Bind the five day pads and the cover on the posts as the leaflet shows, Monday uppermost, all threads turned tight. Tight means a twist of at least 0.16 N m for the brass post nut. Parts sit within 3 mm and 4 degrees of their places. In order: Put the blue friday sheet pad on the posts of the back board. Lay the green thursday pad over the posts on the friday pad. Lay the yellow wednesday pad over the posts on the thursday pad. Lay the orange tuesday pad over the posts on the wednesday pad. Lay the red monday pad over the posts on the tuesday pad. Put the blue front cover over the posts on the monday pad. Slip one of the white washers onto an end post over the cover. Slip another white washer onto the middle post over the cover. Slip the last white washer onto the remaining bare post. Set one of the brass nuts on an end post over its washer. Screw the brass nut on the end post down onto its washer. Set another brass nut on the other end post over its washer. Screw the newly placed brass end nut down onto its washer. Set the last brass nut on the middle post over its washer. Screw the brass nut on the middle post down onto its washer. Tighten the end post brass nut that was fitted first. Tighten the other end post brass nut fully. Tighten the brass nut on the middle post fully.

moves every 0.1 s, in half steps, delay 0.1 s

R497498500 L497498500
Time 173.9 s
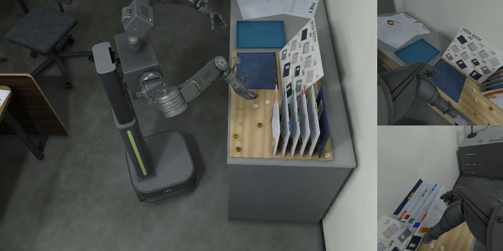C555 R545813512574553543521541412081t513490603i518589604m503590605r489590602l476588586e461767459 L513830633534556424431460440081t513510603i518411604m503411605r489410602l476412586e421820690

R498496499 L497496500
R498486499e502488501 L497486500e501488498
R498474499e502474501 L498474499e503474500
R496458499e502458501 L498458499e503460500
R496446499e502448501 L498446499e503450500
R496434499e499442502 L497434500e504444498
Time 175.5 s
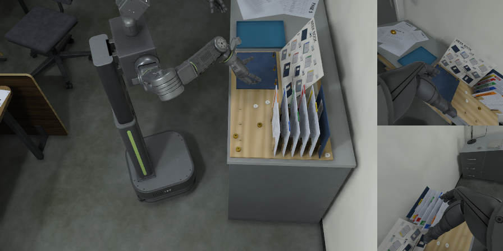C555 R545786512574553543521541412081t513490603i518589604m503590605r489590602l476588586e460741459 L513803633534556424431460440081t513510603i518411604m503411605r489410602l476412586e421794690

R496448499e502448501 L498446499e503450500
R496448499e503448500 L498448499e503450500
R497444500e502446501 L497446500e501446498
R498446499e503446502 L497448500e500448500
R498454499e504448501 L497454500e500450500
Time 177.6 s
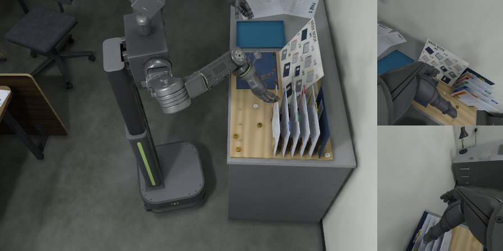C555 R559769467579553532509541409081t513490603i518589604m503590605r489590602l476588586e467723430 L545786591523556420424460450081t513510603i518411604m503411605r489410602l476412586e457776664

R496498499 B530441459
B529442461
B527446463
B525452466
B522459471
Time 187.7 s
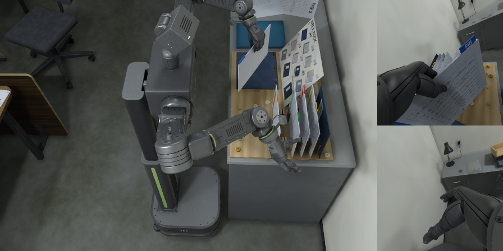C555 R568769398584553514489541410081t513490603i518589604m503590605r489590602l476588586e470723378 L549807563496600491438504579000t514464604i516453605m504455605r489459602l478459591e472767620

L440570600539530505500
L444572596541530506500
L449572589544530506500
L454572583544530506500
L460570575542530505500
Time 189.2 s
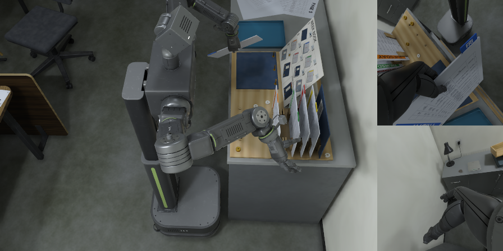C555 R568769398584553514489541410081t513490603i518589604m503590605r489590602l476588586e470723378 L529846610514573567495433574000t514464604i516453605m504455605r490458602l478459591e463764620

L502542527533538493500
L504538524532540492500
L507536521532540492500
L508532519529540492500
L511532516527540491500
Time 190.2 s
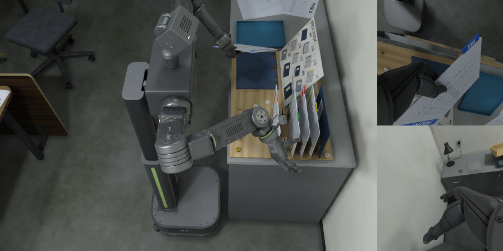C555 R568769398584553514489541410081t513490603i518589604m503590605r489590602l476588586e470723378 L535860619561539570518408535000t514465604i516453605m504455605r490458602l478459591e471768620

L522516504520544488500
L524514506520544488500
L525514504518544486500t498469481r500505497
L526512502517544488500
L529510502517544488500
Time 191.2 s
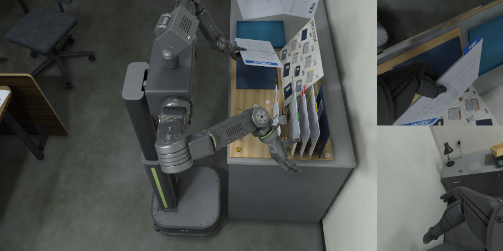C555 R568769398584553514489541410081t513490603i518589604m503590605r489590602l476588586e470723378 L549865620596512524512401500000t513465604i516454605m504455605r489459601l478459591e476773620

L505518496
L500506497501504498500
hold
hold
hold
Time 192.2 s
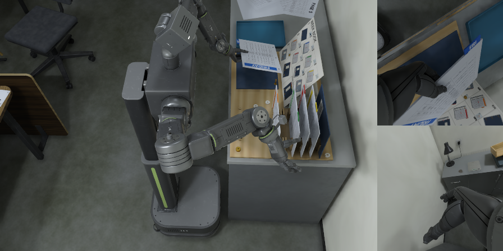C555 R568769398584553514489541410081t513490603i518589604m503590605r489590602l476588586e470723378 L550869620598510516510401497000t514465604i516454605m504455605r489459601l478459591e479776620

hold
L498496499500500497500
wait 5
L497498498
hold
hold
L500506497507502501500
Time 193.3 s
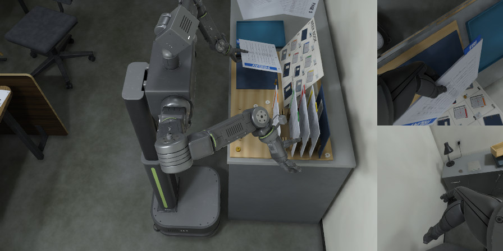C555 R568769398584553514489541410081t513490603i518589604m503590605r489590602l476588586e470723378 L550869620598509516510401497000t514465604i516454605m504455605r489459601l478459591e479776620

L500516497514506501500
L502528497523508503500
L502534497529510502500
L501534498526510502500
L501530498520508500500
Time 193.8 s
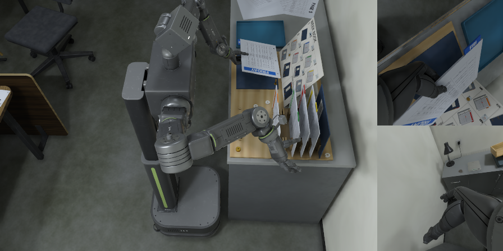C555 R568769398584553514489541410081t513490603i518589604m503590605r489590602l476588586e470723378 L551874619599509513511402484000t514465604i516454605m504455605r489459601l478459591e482779619

L498526499e527522491
L498522499506502499500
L498514499
L498506499
hold
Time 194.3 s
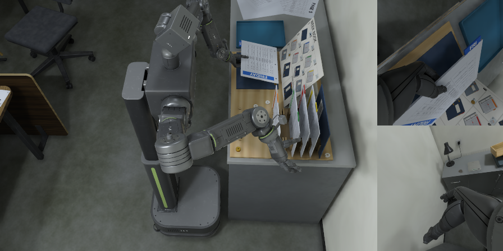C555 R568769398584553514489541410081t513490603i518589604m503590605r489590602l476588586e470723378 L551879619599509510511403476000t514465604i516454605m504455605r489459601l478459591e487784617

hold
hold
L498502499501498498500
L498508499
L498514499
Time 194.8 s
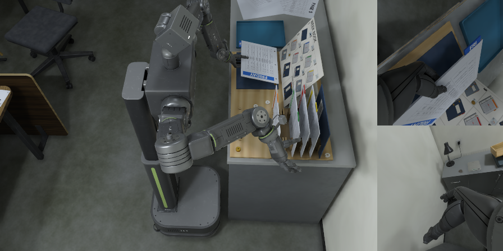C555 R568769398584553514489541410081t513490603i518589604m503590605r489590602l476588586e470723378 L551880619599509511511404476000t514465604i516454605m504455605r489459601l478459591e488784617

L498516499
L498516499
L498514499
L498510499
hold
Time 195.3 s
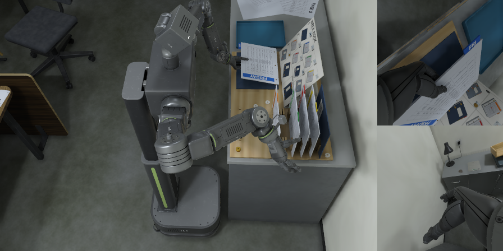C555 R568768398584553514489541410081t513490603i518589604m503590605r489590602l476588586e470723378 L551883619599508511511404476000t514465604i516454605m504456605r489459601l478459591e490787616

hold
hold
hold
L498498499500500500500t502476487i500515493m500506497r501503498
Lt501491497i500505498m500502499r500501500
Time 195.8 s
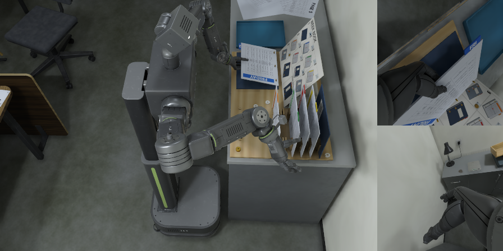C555 R568769398584553514489541410081t513490603i518589604m503590605r489590602l476588586e470723378 L551884619599509511511404476000t514465604i516454605m504455605r489459601l478459591e490788616

Lt500501500i500499500m500499500r500499500l500499500
Li500498500m500498500r500498500l500498500
Lt499501500i500498500m500498500r500498500l500497500
Lt499502500i500498500m500498500r500498500l500497500
Lt499506500i500496500m500495500r500495500l500496500
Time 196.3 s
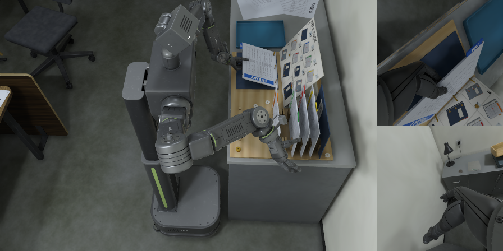C555 R568769398584553514489541410081t513490603i518589604m503590605r489590602l476588586e470723378 L552884619599509511511404476004t514468605i516451605m504453605r489457601l478457591e490788616

Li501495500m500494500r500492500l499490500
Lm499495500r500493500
Li501498499m499498500
L497500500499500502500m500501500l500497500
L496506499492498504500i501500500m500501500r501499501
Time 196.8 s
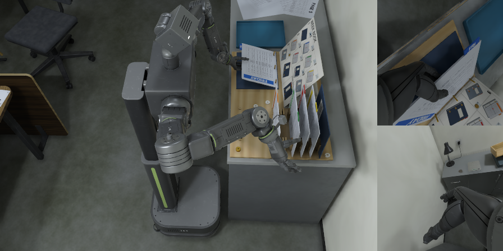C555 R568769398584553514489541410081t513490603i518589604m503590605r489590602l476588586e470723378 L551884619599509511511404476016t513473604i517444605m503446605r489448602l477447591e490788616

L494516501483496509500i501501500
L492528501472494514500i501502500m500501500
L489534501465494519500
L483536499464494523500i500502500m500502500
L477532500470494530500
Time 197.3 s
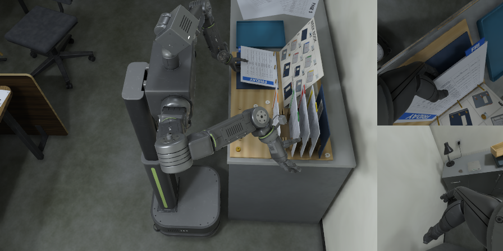C555 R568769398584553514489541410081t513490603i518589604m503590605r489590602l476588586e470723378 L550889619597519512520402492015t513474605i519445605m503446606r490447603l477446591e490788616

L470526502478496531500i499501500m500502499
L462516503487498530500i499501500
L442508503493500522500i499502500
L425500505
L419480506i500501500m500499500
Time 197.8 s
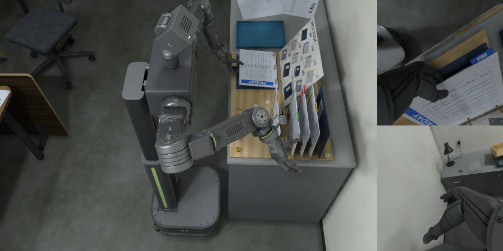C555 R568769398584553514489541410081t513490603i518589604m503590605r489590602l476588586e470723378 L542894620592539511538408505013t513474605i517447605m503448605r490447603l477445591e489786616

L429460503
L453444492497490500500
L480442477492480501500
L502456461486470502500
L515474451483464502500
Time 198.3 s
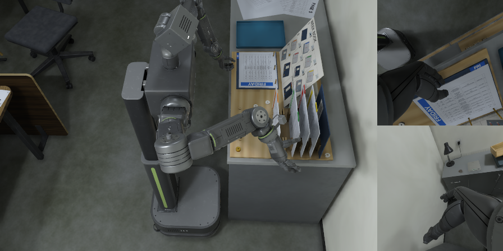C555 R567768398584553514489541410081t513490603i518589604m503590605r489590602l476588586e470723378 L532886619590540516539409510013t513474605i517448605m503447605r490447603l477446591e480778619

L522484446480460502500
L526486444479456501500
L526482444479456501500
L526478444479456501500
L526474444476458502500
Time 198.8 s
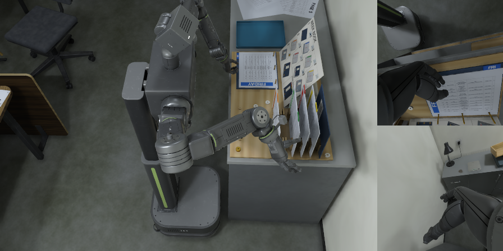C555 R568769398584553514489541410081t513490603i518589604m503590605r489590602l476588586e470722378 L536882609582545536534412534013t513474605i517448605m503447605r490447603l477446591e480777619

L528472444476458502500
L530470445476458502500
L533466445477458500500
L533462445474458500500
L533460445474458500500
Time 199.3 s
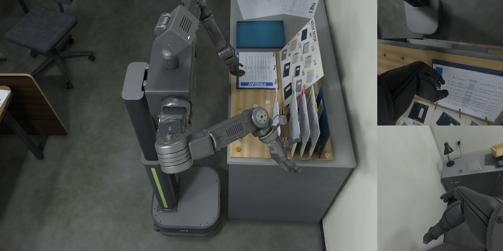C555 R568769398584553514489541410081t513490603i518589604m503590605r489590602l476588586e470723378 L542877598568553550520420557013t513474605i517448605m503447605r490447603l477446591e483778619

L534456446474458500500
L534454446474460500500
L536452447474460500500
L536450447474460500500
L536450447474458500500
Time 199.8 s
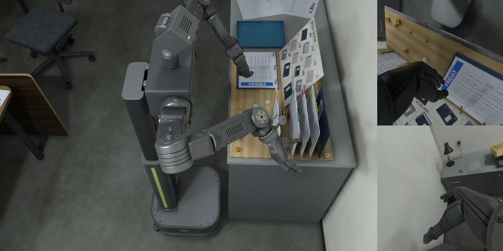C555 R568769398584553514489541410081t513490603i518589604m503590605r489590602l476588586e470723378 L549868587551564558501433574013t513474605i517448605m503447605r490447603l477446591e487778618

L537448445474458500500e533496493
L539446447474460500500
L539444447473460499500
L539444447473460499500
L540444445473460499500
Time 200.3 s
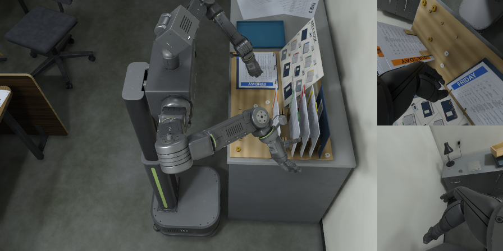C555 R568769398584553514489541410081t513490603i518589604m503590605r489590602l476588586e470723378 L557858576534575557478447582013t513474605i517448605m503447605r490447603l477446591e493777617

L540446445472460501500
L540446445472460501500
L540446445472460501500
L541446443472462501500
L541448443472462501500
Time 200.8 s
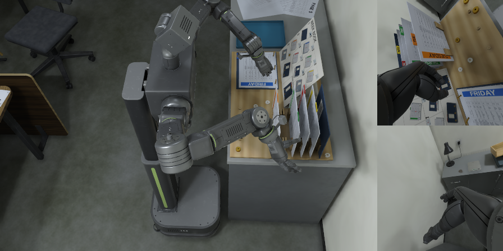C555 R568769398584553514489541410081t513490603i518589604m503590605r489590602l476588586e470723378 L566847564518586548454464581013t513474605i517448605m503447605r490447603l477446591e500777614

L543448442472462501500
L541452441472460501500
L541454441472460501500
L541458441472460501500
L541460441472462501500
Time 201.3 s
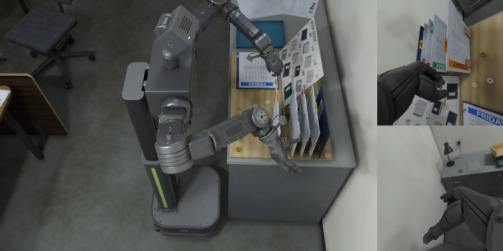C555 R568769398584553514489541410081t513490603i518589604m503590605r489590602l476588586e470723378 L574837551505594533432479571013t513474605i517448605m503447605r490447603l477446591e508777610

L541466438472462501500
L540470435472462501500e544502469
L539478434472462501500e544504466
L540482432472460501500e547504463
L541490431470460502500e543514460
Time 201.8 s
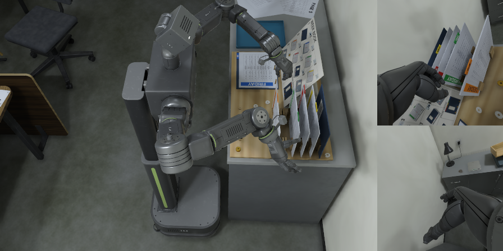C555 R568769398584553514489541410081t513490603i518589604m503590605r489590602l476588586e470723378 L583831538497599514415490552013t513474605i517448605m503447605r490447603l477446591e518778604

L539498429470462502500e543520457
L539508427469462501500e541528453
L536520424470462500500e541530451
L536530421472460501500e540538445
L533540422472462501500e538542441
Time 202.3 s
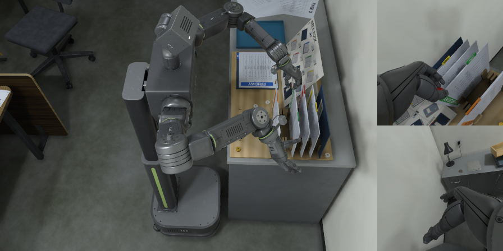C555 R568769398584553514489541410081t513490603i518589604m503590605r489590602l476588586e470723378 L592832522495599491404497528013t513474605i517448605m503447605r490447603l477446591e527782595

L528544428474468500500
L520542442480474500500
L511528463488484499500
hold
hold
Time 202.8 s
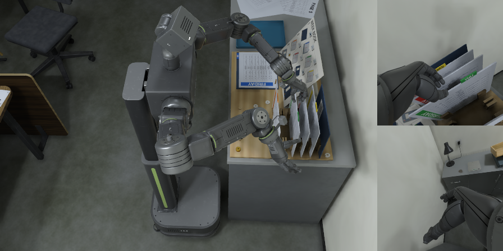C555 R568769398584553514489541410081t513490603i518589604m503590605r489590602l476588586e470723378 L597840509497597476400499508013t513474605i517448605m503447605r490447603l477446591e533790585

hold
L499500502
L499500502
L498512499
L496530495
L497552490
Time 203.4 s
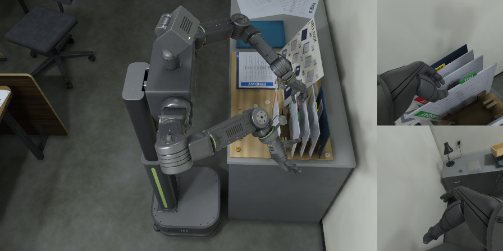C555 R568769398584553514489541410081t513490603i518589604m503590605r489590602l476588586e470723378 L597841508498597476400500508013t513474605i517448605m503447605r490447603l477446591e533791584

L497566488
L497570485
L497566485
L496552489
hold
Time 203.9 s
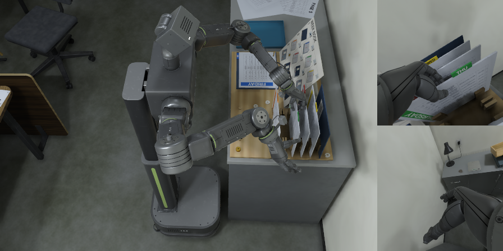C555 R568769398584553514489541410081t513490603i518589604m503590605r489590602l476588586e470723378 L597853505498597476400499508013t513474605i517448605m503447605r490447603l477446591e533797580

hold
L497504500
hold
hold
hold
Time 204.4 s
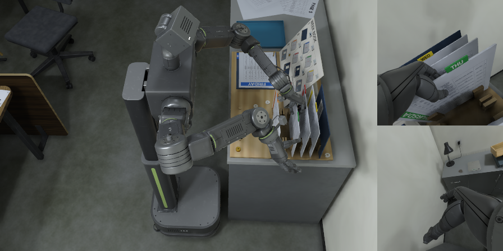C555 R568769398584553514489541410081t513490603i518589604m503590605r489590602l476588586e470723378 L597858505498597476400500508013t513474605i517448605m503447605r490447603l477446591e533799579

hold
L499498502
L499498504
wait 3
Lt500497500i500502500m500502500r500504500l500502500
Lt500495500i500504500m500504500r500506500l500504500
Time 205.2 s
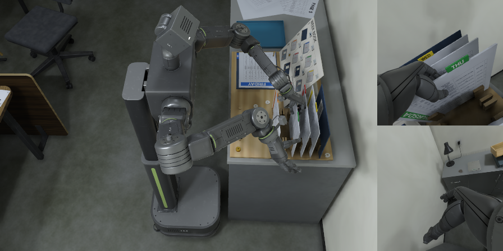C555 R568769398584553514489541410081t513490603i518589604m503590605r489590602l476588586e470723378 L597857505498597476400500508013t513474605i518448605m503448605r490448603l477446591e532799579

Li500504500m500504500r500506500
L497498500t500495500i500505500m500504500r500506499l500504500
Lt499495500i500505500m500504500r500505499l500504500
Lt499497500i500505500m500504500r500501500l500504500
Lt500500499i500505500m500505501l500504500
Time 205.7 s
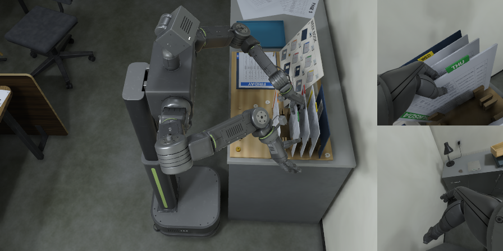C555 R568769398584553514489541410081t513490603i518589604m503590605r489590602l476588586e470723378 L597857505498597476400500508002t513468605i518454606m503454605r489455603l477452591e532799579

Lt501491497i500504498m500501499r500502499l500506500
Lt503477490i499510495m500504497r500504498
Lt504465482i499516492m501507495r501505498l500503500
L497494500t505463478i498518490m501508495l501502499
L499474502t505465479r501505498l502503499
